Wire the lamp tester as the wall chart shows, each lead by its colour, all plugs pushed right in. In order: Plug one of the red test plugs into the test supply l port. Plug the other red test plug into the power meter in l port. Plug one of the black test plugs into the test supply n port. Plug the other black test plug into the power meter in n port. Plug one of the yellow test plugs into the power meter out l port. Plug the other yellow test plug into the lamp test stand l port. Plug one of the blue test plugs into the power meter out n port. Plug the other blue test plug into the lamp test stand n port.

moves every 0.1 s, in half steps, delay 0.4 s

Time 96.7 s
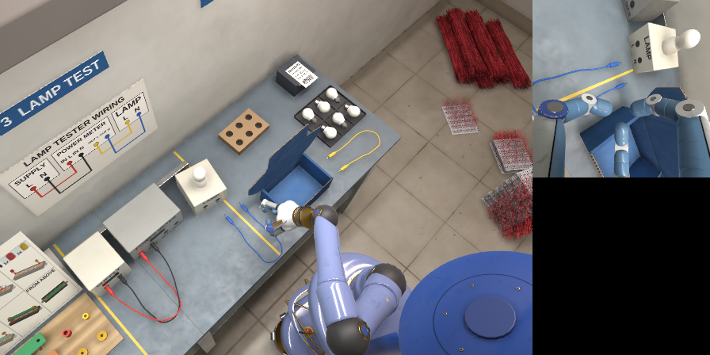C564 R526819375444577532510468594026t500479633i518511633m481511633e565749277

hold
hold
R517500514500498500500
R537500528500496500500
R555500544500488500500
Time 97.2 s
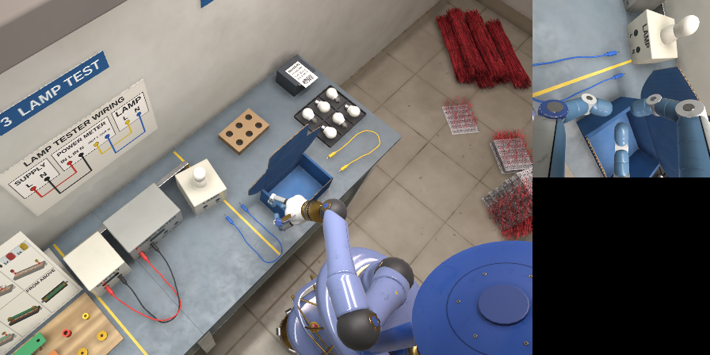C564 R530819378444577532510468594026t500479633i518511633m481511633e568749280

R569500556499478497500
R583500567499470497500
R591500573499466497500
R584500566498468496500e581442637
R570498557500472496500e585460612
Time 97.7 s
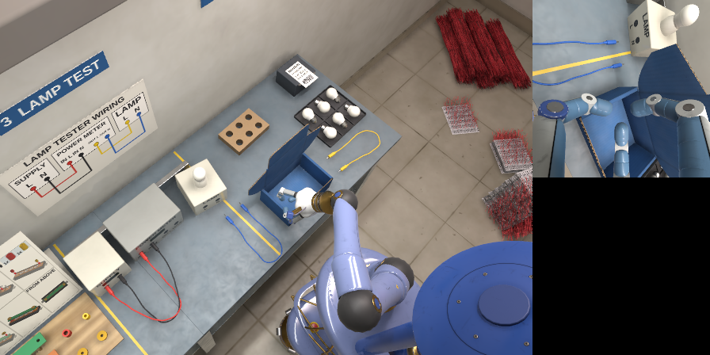C564 R541819386442577526501468595026t500479633i518511633m481511633e569739296

R564498553500472496500e564482593
R566496556500472496500e517506592
R570498561500470496500e477528599
R572502562500466496500e468542610
R582504572500462496500e481556626
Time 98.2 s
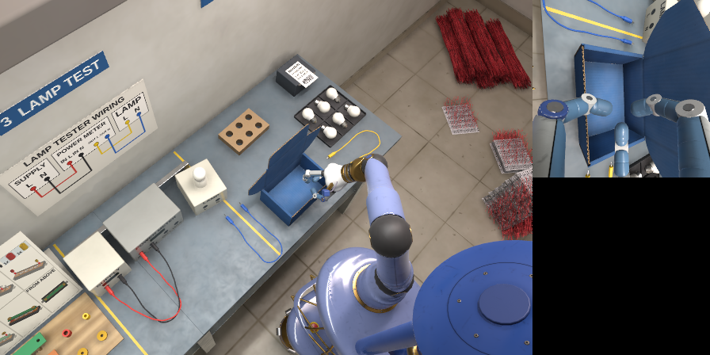C564 R562819403438578507471469591026t500479633i518511633m481511633e588726332

R593508581502458497500e503568637
R594522584501456498500e521580637
R590536582502456497500e538586626
R580552575502460497500
R569564566502466497500e561576587
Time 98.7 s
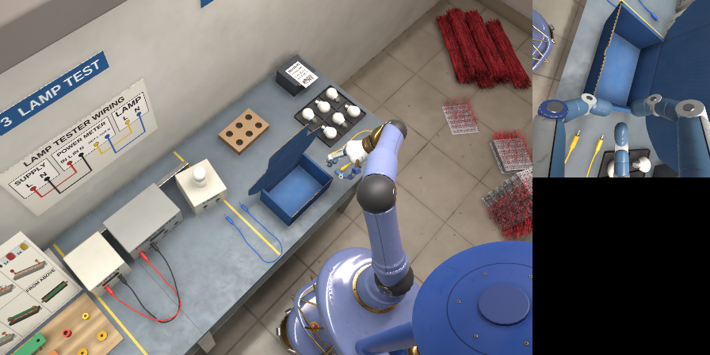C564 R583820421442580486440470574026t500479633i518511633m481511633e584739364

R557566556504472498500e558566566
R543560544504480498500e540562549
R523556527504488498500
R509548513503494499500
R502526504
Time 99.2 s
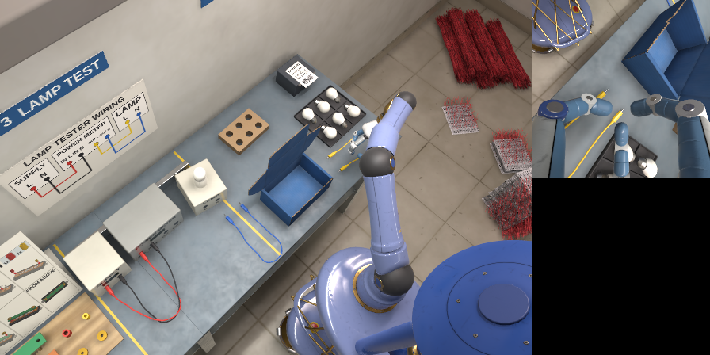C564 R604834440453581465417471547026t500479633i518511633m481511633e598761392

R501508503
hold
hold
R489516491
R477532480500502500500
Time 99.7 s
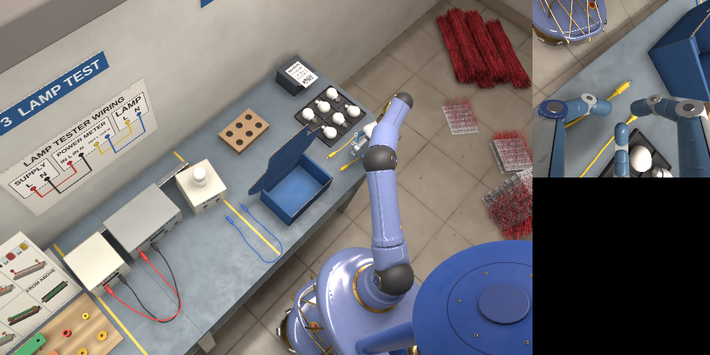C564 R608844444455582463414471541026t500479633i518511633m481511633e602769397

R470540476
R470544476501502498500
R475542479e470504495
R481536485501502498500
R487530491
R494522494
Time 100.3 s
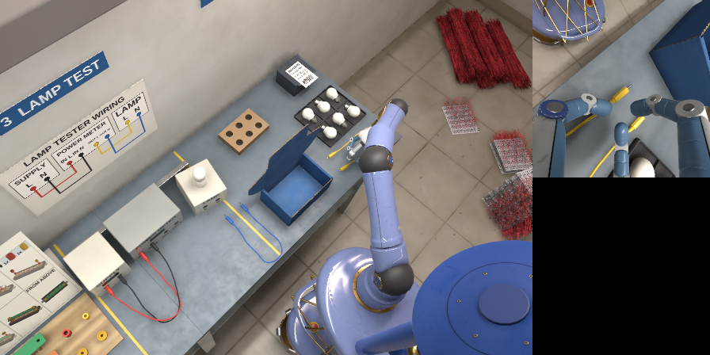C564 R603851440455582464414471542026t500479633i518511633m481511633e596768395

R498510499
R498508499
Rt500498501m500499500
hold
Rt500501501i498498500m502498500
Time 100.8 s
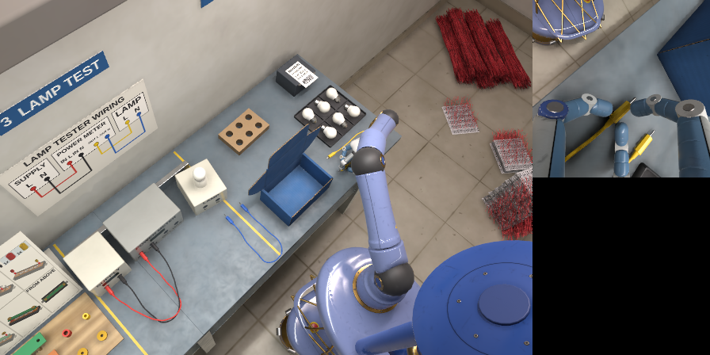C564 R599859437455582465414472543025t500480632i518511633m482511633e593770395

Rt500507501i493495500m507495500
Rt500500501i499499499m501499499
Rt500503498i496498497m504497497
Rt500505497i493496495m506496495
R497506501t500506498i492496496m508495496
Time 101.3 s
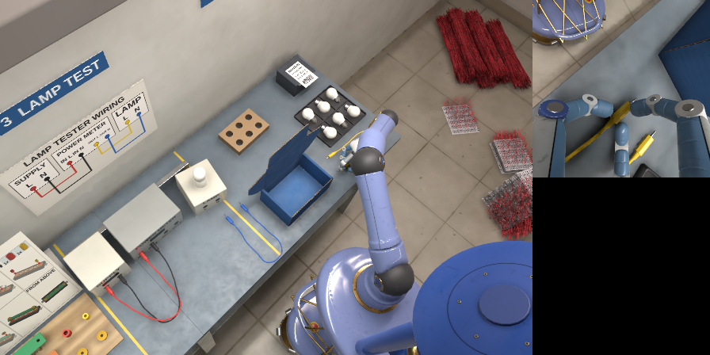C564 R600859437456583465414473543021t500482632i516509633m484510633e592770395

hold
Rt500505498
Rt500506498i499499500m504495497
Rm504494497
Rt500506497
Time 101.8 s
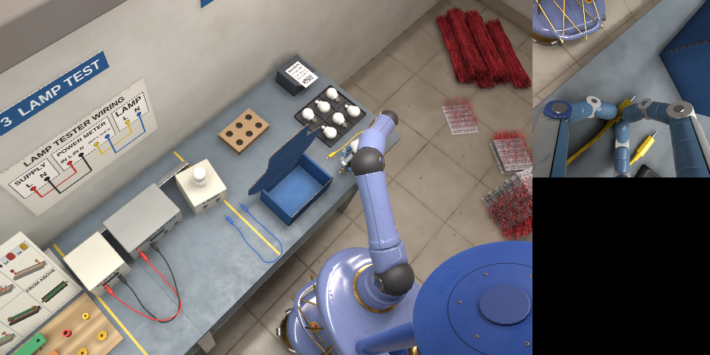C564 R599859437456583465414472543008t500485631i508504628m490508630e592770395

R496496500
R496488500
R500476500t500505497i500500501m502493497
R502468501t500504497i502501502m500494497
R502464501
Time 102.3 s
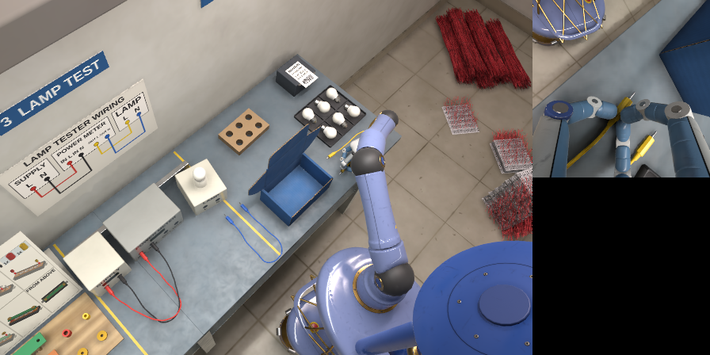C564 R599859437456582465414472543007t500486632i507504628m491508631e592770395

R503464499499500502500m501493497
R503476499i499500500m502494498
Rt500503499i501501501m501496499
hold
hold
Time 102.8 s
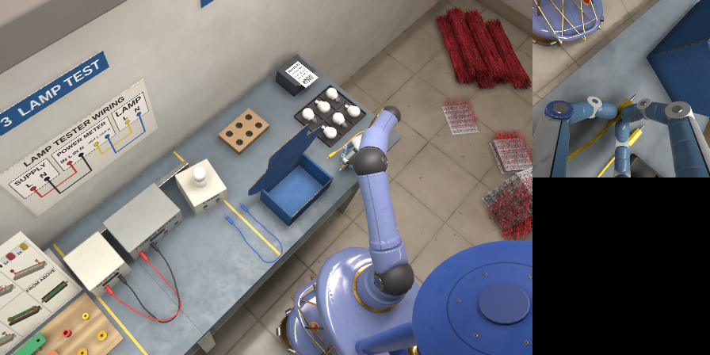C564 R599850437455582465415471543009t500486632i508505630m488508632e593765393

R502478504e497498498
R505452510
R506432513
R508418517499502502500m503497497
R507408519497512505500
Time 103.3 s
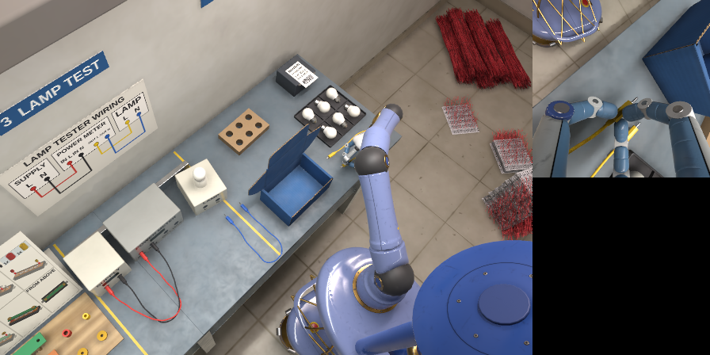C564 R600848437455582465415471543010t500486632i509506630m487507633e593764393

R508402517495522508500i499499499m504496496e552464486
R509398515492526512500t500504497m505495496e566456478
R507396514493528515500i498499499m506495496e567458477
R504398512493530515500t500505497i498499499m507494495e556462472
R502400508495532516500t500505496i497499499m508494494e548462466
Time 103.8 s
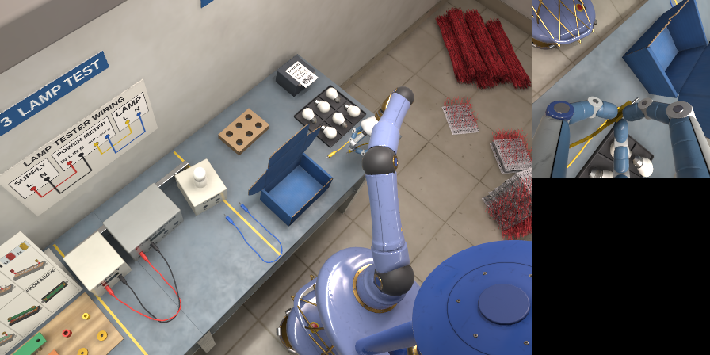C564 R601825442450580467419470551010t500486632i509506630m487507632e601757390

R501400506495534516500i498499499e534462465
R498402503496534517500t500506496i499500500e520466465
R496406502498532515500m507493493
R496408500499532516500
R496408500499532516500
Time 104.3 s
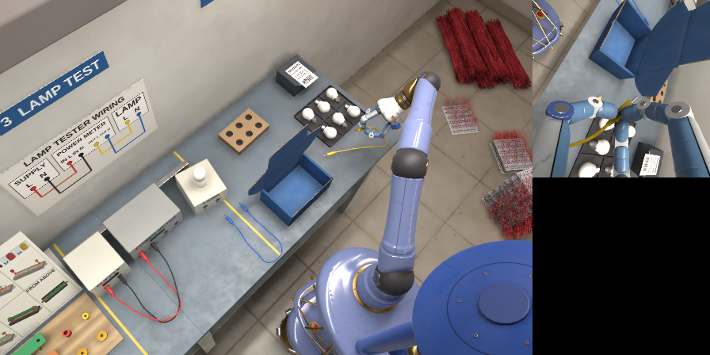C564 R602793445431570483445465576008t500486632i507504629m488508632e615746382

R496408500499532516500
R494410501501532517500i500501501m506492493
R493408500504532517500t500505496i502502502m505493494
R494406498504532517500i501502502m506492494
R494402498504532517500i502502503m505493494
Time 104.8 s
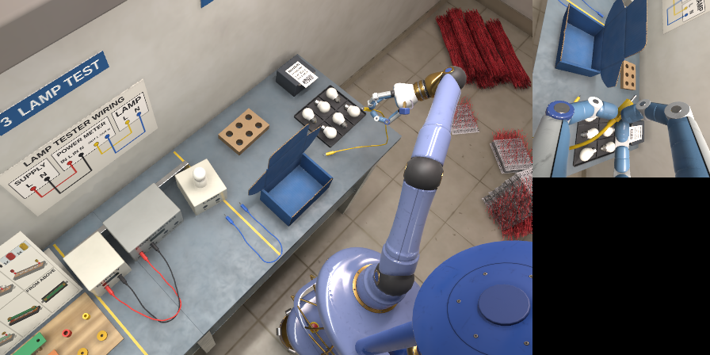C564 R600770446421561503473460588008t500486632i507504629m489508632e617736370

R493400500505532515500t500506496i500501502m506492494
R493400500506532513500t500506495m507492493
R493400500506530513500i499499500
R494404498507526512500m506492494
R496416500506522509500
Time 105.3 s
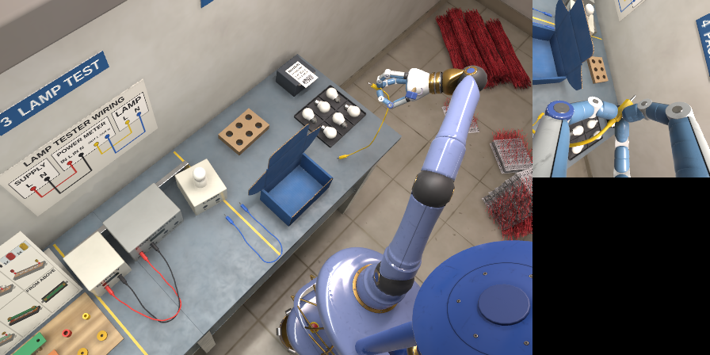C564 R598740447418547533510456589009t500486632i508506631m488508632e617728356

R494432501505518508500
R494446501504512505500t500505496i501500500m505493494
R497460501t500505497i501501501m505494495
R499478502
R499494502501500503500
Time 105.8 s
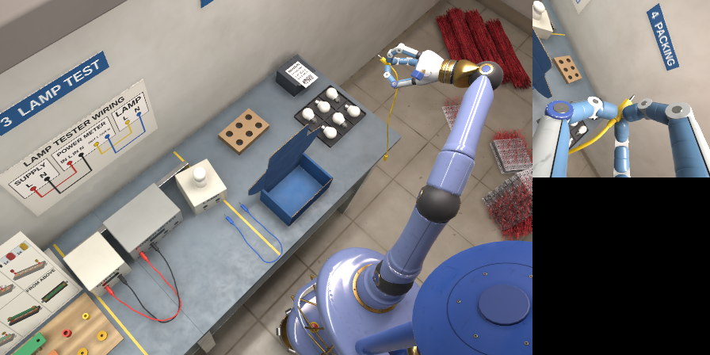C564 R596718448423539550531454583009t500486632i508506631m488507632e617725347

Ri501500501
R501500498502500501500
hold
R500500500
hold
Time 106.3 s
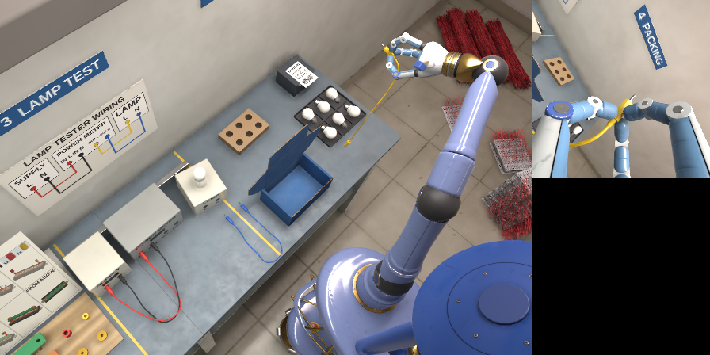C564 R596713448424537553534454582010t500486632i509506631m488507632e617725347

hold
hold
hold
hold
hold
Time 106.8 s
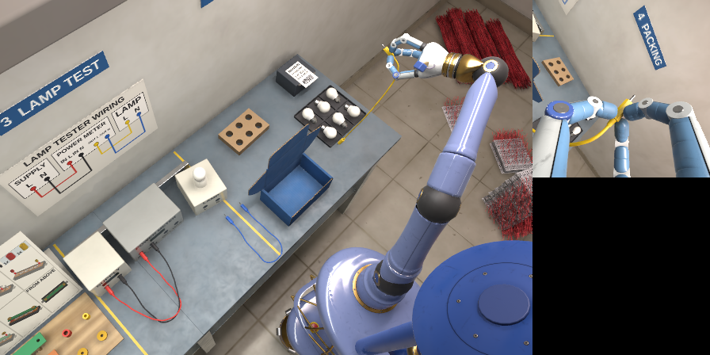C564 R596713448424537553534454582010t500486632i510506632m488507632e617725347

hold
hold
hold
hold
hold
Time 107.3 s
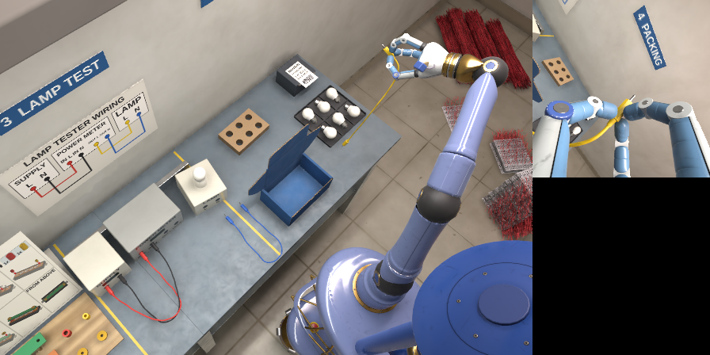C564 R596713448424537553534454582010t500486632i510506632m488507632e617725347

hold
hold
hold
hold
hold
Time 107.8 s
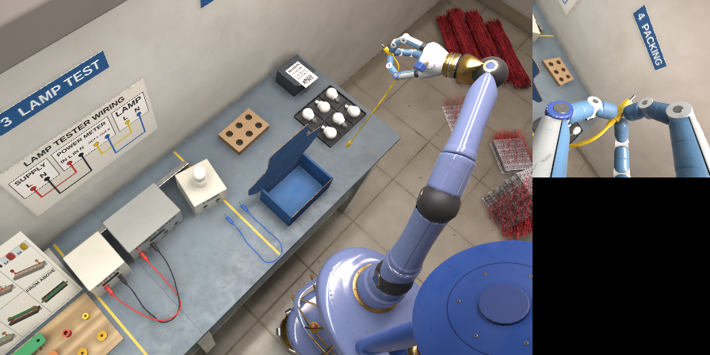C564 R596713448424537553534454582010t500486632i510506632m488507632e617725347

hold
hold
hold
hold
hold
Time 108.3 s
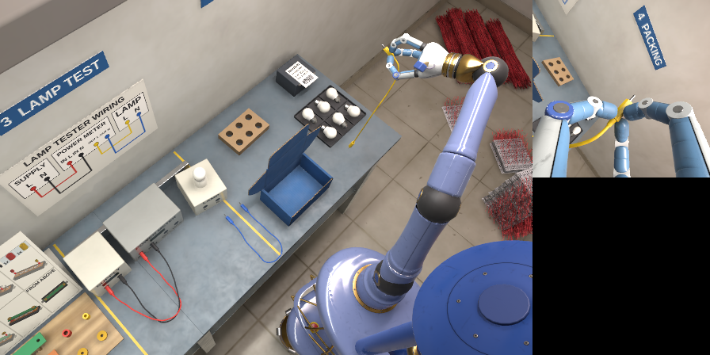C564 R596713448424537553534454582010t500486632i510506632m488507632e617725347

hold
hold
hold
hold
hold
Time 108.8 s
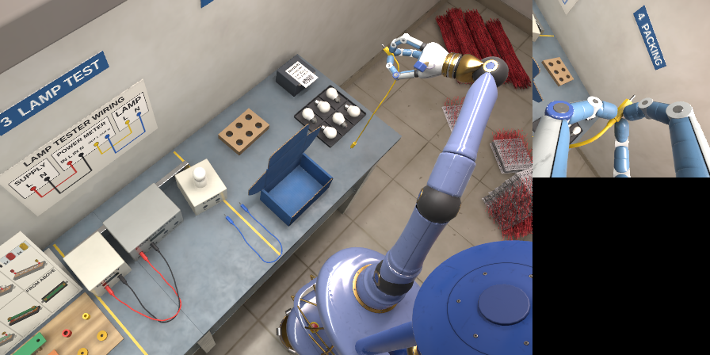C564 R596713448424537553534454582010t500486632i510506632m488507632e617725347

hold
hold
hold
hold
hold
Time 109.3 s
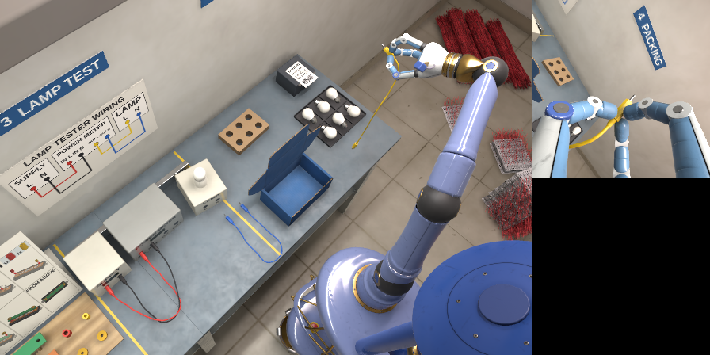C564 R596713448424537553534454582010t500486632i510506632m488507632e617725347

hold
hold
hold
hold
hold
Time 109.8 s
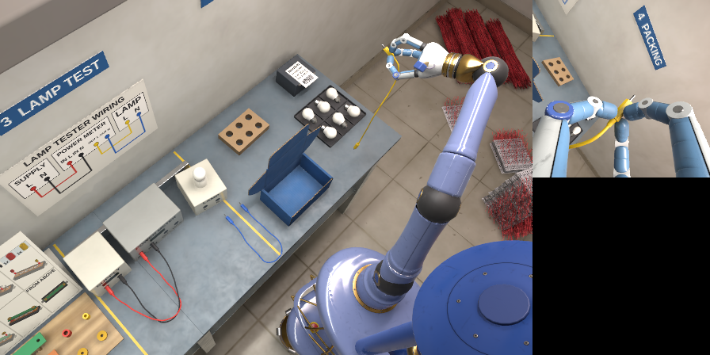C564 R596713448424537553534454582010t500486632i510506632m488507632e617725347

hold
hold
hold
hold
Rm504495496
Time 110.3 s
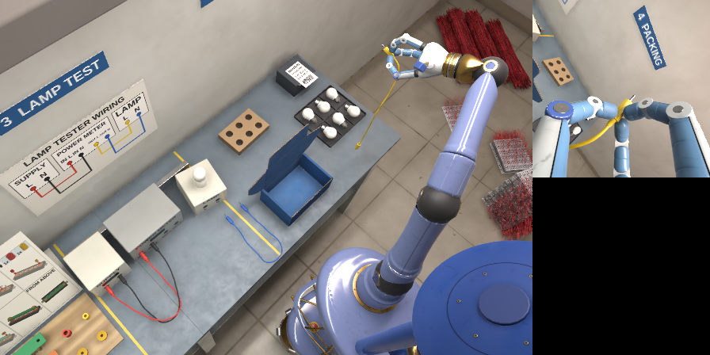C564 R596713448424537553534454582010t500486632i510506632m488507632e617725347

hold
hold
hold
hold
hold
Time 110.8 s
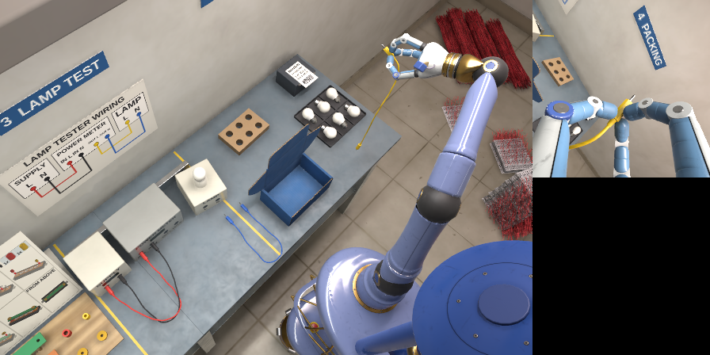C564 R596713448424537553534454582010t500486632i510506632m488508632e617725347

hold
hold
hold
hold
hold
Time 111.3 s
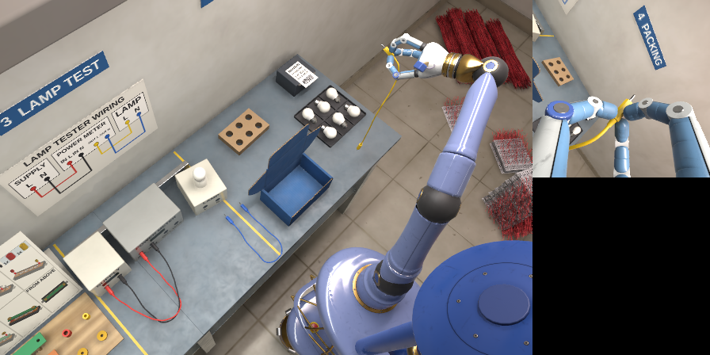C564 R596713448424537553534454582010t500486632i510506632m488508632e617725347

R498500499
R491502487
R483502475
R476500463499500497500
R471500460t500505496i499500499m505494495
R468502458497500498500t500506496i498499499m506494495
R465502454t500506495i497498498m507493494
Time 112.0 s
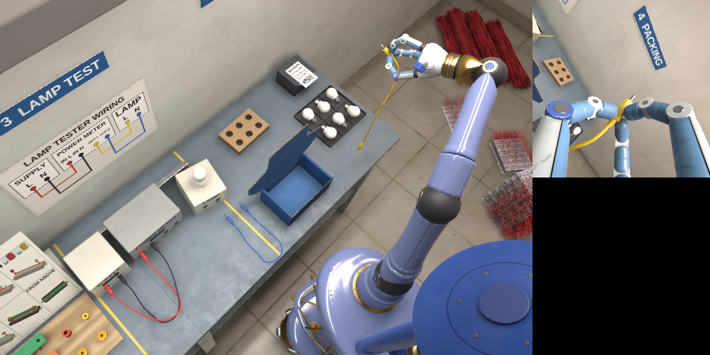C564 R595713446424537553534454582010t500486632i510506632m488508632e616724343

R456502443498500496500
R447502431
R439502421498498496500i498499500
R434502417496498495500
R430502417494498494500
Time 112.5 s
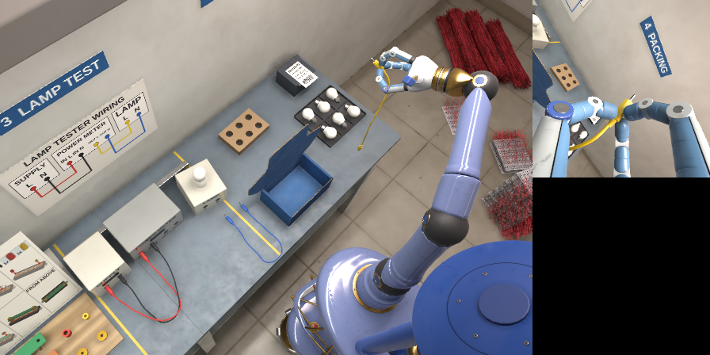C564 R586714435424539553533454582010t500486632i509506631m489508632e617722326

R428502416
R425502416496498495500
R424500415494498494500
R421502419494498494500
R420504425496498495500i499500500m507492493
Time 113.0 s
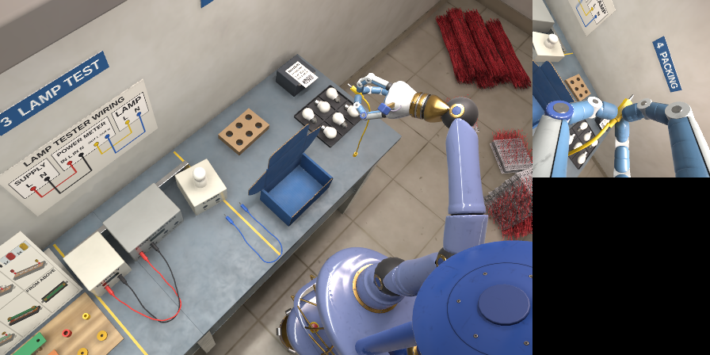C564 R568715412425543551531455583009t500486632i508505631m489508632e622723305

R415504429496498495500
R410506433496498495500t500506496i500501501m505493495
R407508441496498495500t500505497i501501501
R408510448496498495500t500505496
R405514458496498495500t500506496i499500500m506493494
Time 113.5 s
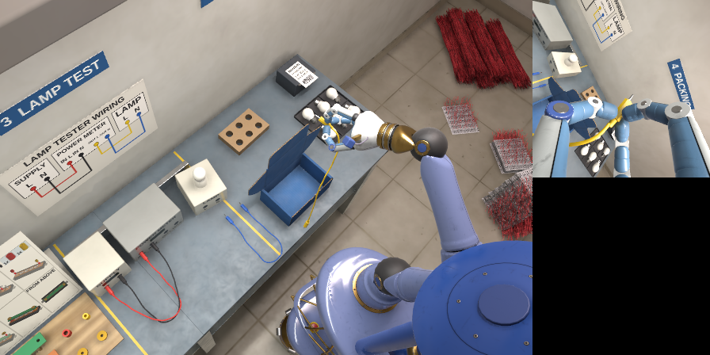C564 R546716390428548549528456585009t500486631i508505631m489508632e621726294

R403516466496498495500
R401520477497498498500
R399524487497498498500m506492493
R401528496498498496500
R405530503498498496500e467486595
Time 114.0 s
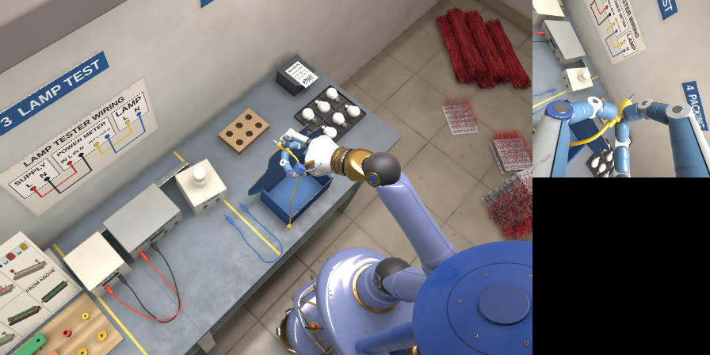C564 R520719375430554547525457587009t500486632i509506631m489508632e614725297

R426522505497498498500e487490625
R450510508e499500646
R457506511e484510625
R451512509t500505497i501500501m504495496
R448532507498500499500m504494496
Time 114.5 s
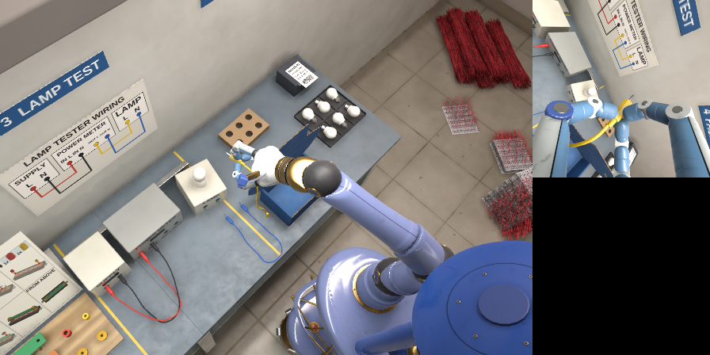C564 R493727372433559545523459588009t500486632i508506631m488507631e605722320

R452548505t500506496m505494495
R460556500498500499500i499499499m506493494
R473556490499502497500t500507495i498499499
R485552483499502497500
R495548478498502499500
